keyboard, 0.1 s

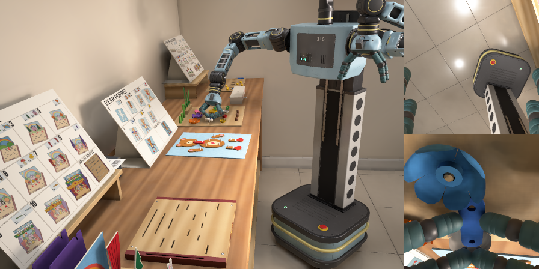R 0 545 1581, -25 85 -47, 95 10 -31, 13, tips 19 -15 109, 19 14 108, -19 7 109, -19 -7 109. L 509 257 1083, 0 100 0, -77 0 64, 112, tips 19 66 131, 19 -66 131, -19 -66 131, -19 66 131. Base. Camera 1343, -3 37 93, 100 7 0

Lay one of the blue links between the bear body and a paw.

R> d1 r1 s1 x3 thumb 0 1 -2 index 0 -1 -1 middle 0 -2 -1 ring 0 2 -1
